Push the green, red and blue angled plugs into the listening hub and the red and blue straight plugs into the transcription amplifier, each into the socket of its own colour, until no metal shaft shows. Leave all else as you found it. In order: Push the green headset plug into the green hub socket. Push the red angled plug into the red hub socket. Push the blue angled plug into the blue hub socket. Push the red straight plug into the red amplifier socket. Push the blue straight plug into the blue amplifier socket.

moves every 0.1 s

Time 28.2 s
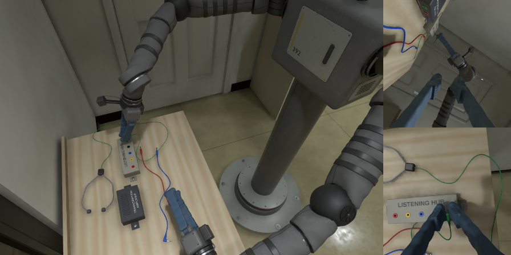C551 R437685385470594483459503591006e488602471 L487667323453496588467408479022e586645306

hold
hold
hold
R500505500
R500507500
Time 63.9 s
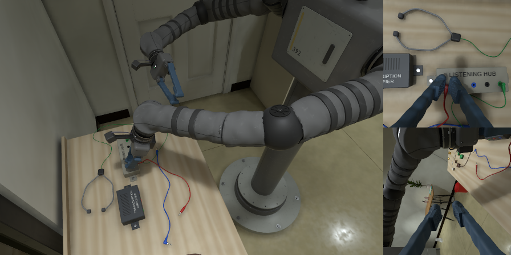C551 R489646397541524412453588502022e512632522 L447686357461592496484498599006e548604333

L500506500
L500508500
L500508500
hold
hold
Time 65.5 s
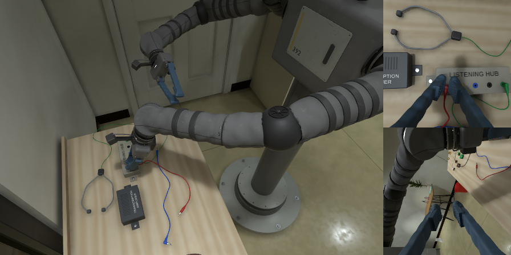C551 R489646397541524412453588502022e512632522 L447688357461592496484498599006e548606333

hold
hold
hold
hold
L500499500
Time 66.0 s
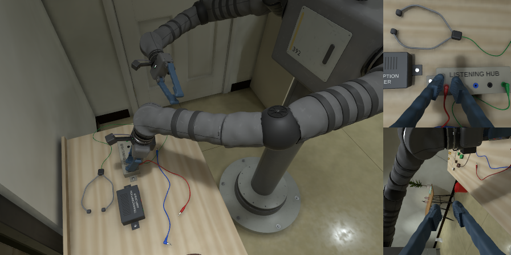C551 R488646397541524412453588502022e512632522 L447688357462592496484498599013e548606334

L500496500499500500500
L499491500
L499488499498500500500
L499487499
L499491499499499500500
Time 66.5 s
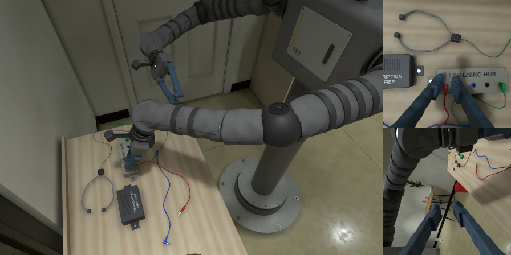C551 R489646397541524412453588502022e511632522 L447685357462592494484500599013e548603334

L499495500
hold
hold
hold
L500500500500500500487
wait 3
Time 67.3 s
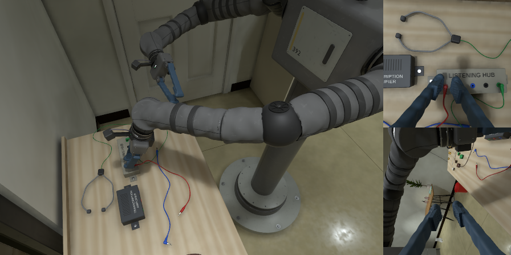C551 R489646397541524412453588502022e511632522 L446684357462592494483500599013e548603334

hold
hold
hold
L500503499
L500505499
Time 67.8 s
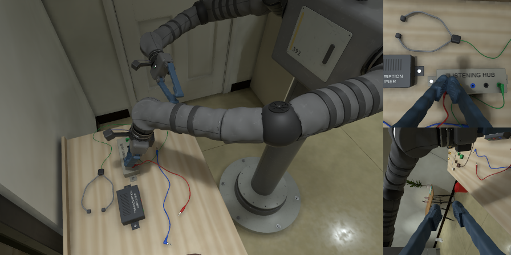C551 R489646397541524412453588502022e511632522 L446684357462592494483500599000e548603334

L500508500
L500510500
L500511500
L500511500
L500511500
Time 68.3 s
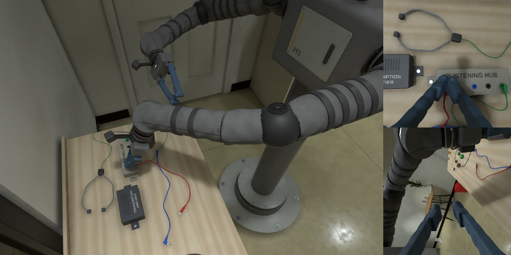C551 R489646397541524412453588502022e511632522 L446686357461592494483500599000e548604335

hold
L501511500
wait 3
R500500495500500499494 L501506500
R500500490500499497500 L501501499500500500516
R501500480500499494500 L505493494501496500500
R501499472500498491500 L511485486503491500500
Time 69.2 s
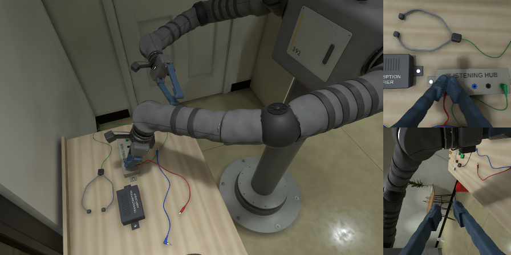C551 R489646395542523412455589502022e510633519 L447686357461592494483500598000e548604334

R503499462501497488500 L521482470506482501500
R503498455501496486500 L530484458509474501500
R503499450501496484500 L537489447511468501500
R503498449501496484500 L542494442512464502500
R503498449502495484500 L543499441512463502500
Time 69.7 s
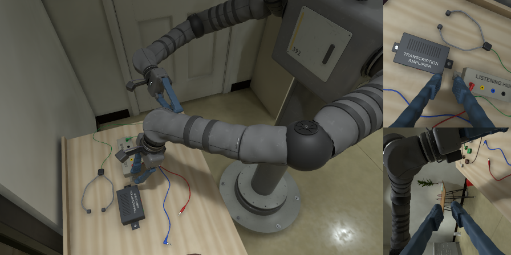C551 R490646377550515415473596501016e504639501 L458681341462592491450488586022e557598315

R504498448502495484500 L543505440512462502500
R504498448502495484500 L543513441512462502500
R504499449502495484500 L542518442512463503500e541510459
R503499453502495486500 L541521443512464503500e541512463
R503498459502495487500 L539522446511466503500
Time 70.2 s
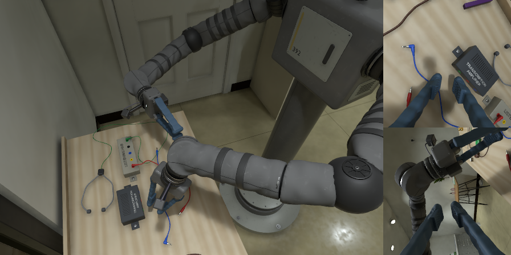C551 R491645357559505419495600502016e501641478 L475685317464592487416474547022e573601296

R502498468502496490500 L533519455509472503500
R501499478 L524514467506479502500
R500500487501499497500 L514508481503487501500
L506504491
L503502497
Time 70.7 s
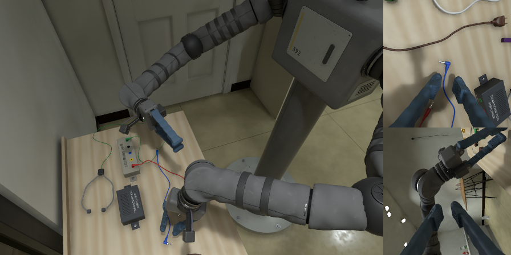C551 R492645348562501422504600504016e500640466 L484691304465593485407468519022e583605290

hold
hold
hold
L499501499501502497495
L498502498502503492500
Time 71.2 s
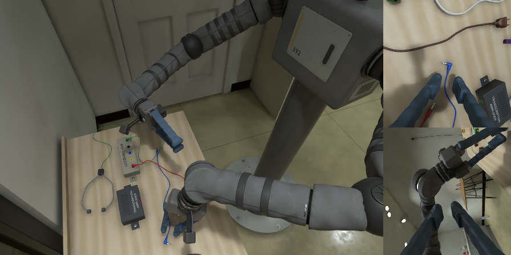C551 R492645348562501422504600504016e500640466 L485691304467593485407470519022e583605290

L497505495505506485500
L496507494507508479500
L495508493508510476500
L495509495509510477500
L496510498507507483500
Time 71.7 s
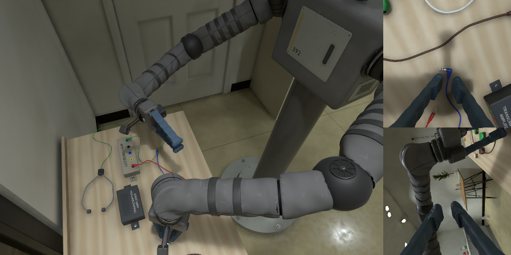C551 R492645348562501422504600504016e500640466 L483694301493600497404495528017e569605301

L498512499505505490500
L499511499502502495500
L500509499501501498490
hold
R500500500
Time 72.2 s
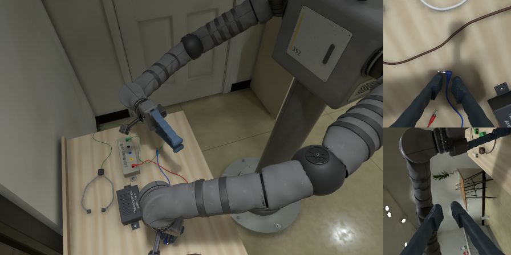C551 R492645348562501422504600504016e500640466 L483697301500600501405500531015e562608309

hold
hold
L499503500500500501497
hold
hold
hold
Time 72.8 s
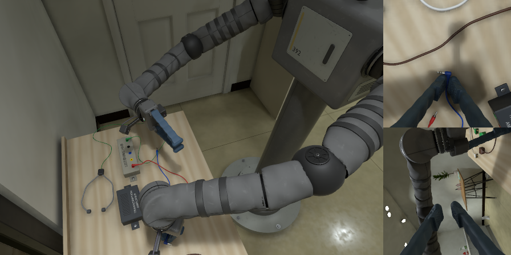C551 R492645348562501422504600504016e500640466 L483697301500600500405500531004e562608309

hold
L499502500
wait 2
R500500499 L499497500
R500500498 L500491500500501500500
R501501496 L501482500500504500500
R502501494 L502475500501509500500
R503502491 L505473500502520499500
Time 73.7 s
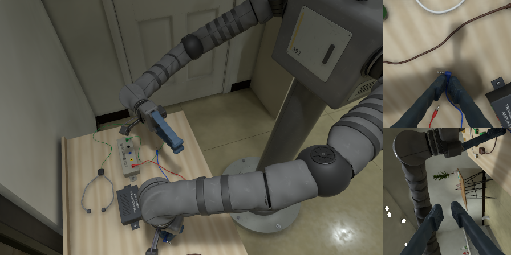C551 R492645347562501422504600504016e500640465 L483692301500600500407500536004e563605307

R503502489 L508475500504531499500
R504502486 L511477500505540499500
R505502484 L512480501506546499500
R505503482 L512480500506548500500
R505503480 L513480501507550501500
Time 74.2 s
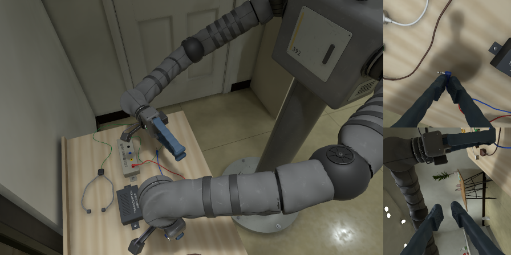C551 R494646341562501422504600504016e501640461 L487683301503600506441496581004e566599303

R506504479 L513479501508550502500
R507504478 L513480500508550502500
R507504478 L512480501508550503500
R507504478 L513480501508550504500
R507504477 L513481501509550505500
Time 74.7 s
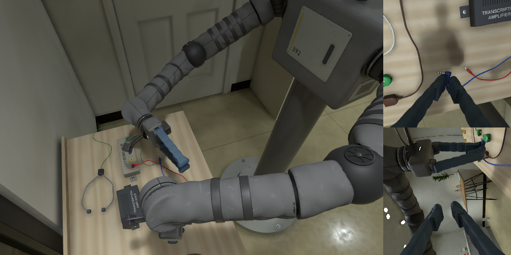C551 R496647332562501422504600504016e502640452 L492675302506599514507486599004e570594299

R507504477 L513480501509550505500
R506504477 L513480500510549506500
R507504477 L513480500510549507500
R506504478 L513480501510549508500
R507504478 L512480501510549508500
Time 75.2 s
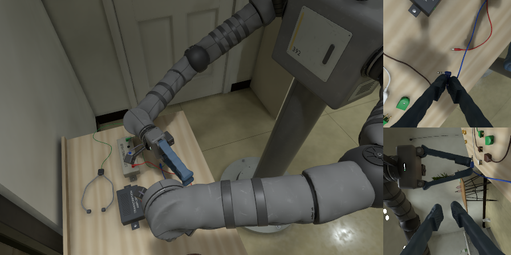C551 R499649323563501422504600504016e505639443 L498667302509597522568478570004e573589296

R506504480 L513480501511549509500
R506504481 L512480500511548510500
R505503483 L513480500512548510500
R504502485 L513481501512548511500
R503502488 L513480501512547512500
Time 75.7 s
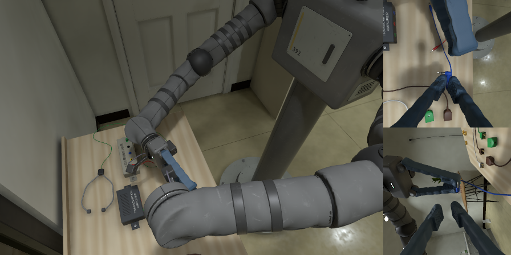C551 R501650316562501422504600504016e507637435 L502659302513595529598484508003e576586294

R503502491 L512481501512545512500
R502502493 L510484500510537510500
L507488500507528508500
L505493500505517505500
hold
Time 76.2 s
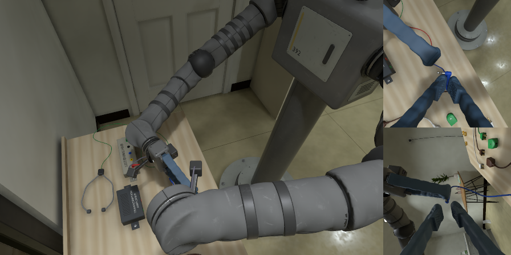C551 R502651314562501422504600504016e509636432 L506654302515593534594498465003e578583293

R500500499
L500500500
hold
hold
hold
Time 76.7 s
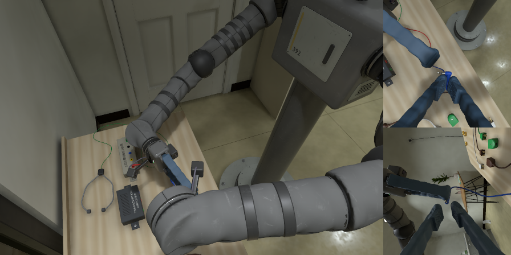C551 R502651314562501422504600504016e509636432 L506653302515593535593498464003e578583293

hold
hold
hold
hold
hold
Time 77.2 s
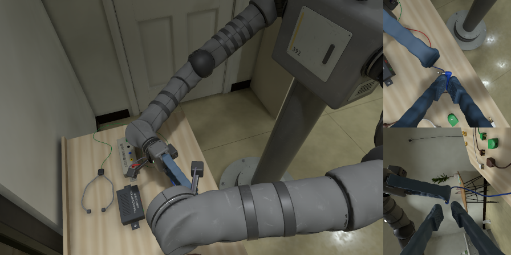C551 R502651313562501422504600504016e509636432 L506654302515593535593498464003e578583293

hold
hold
hold
hold
hold
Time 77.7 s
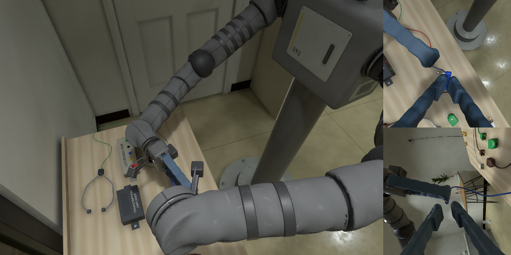C551 R502651314562501422504600504016e509636432 L506654302515593535593498464003e578583293

hold
hold
hold
hold
hold
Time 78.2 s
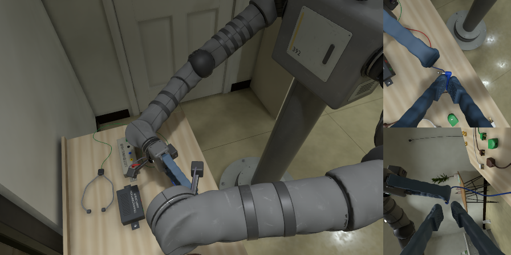C551 R502651314562501422504600504016e509636432 L506653302515593535593498464003e578583293

hold
hold
hold
hold
hold
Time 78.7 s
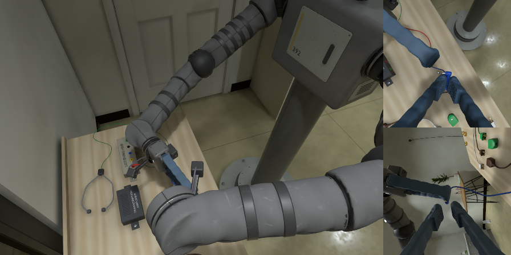C551 R502651314562501422504600504016e509636432 L506654302515593535593498464003e578583293

hold
hold
hold
hold
hold
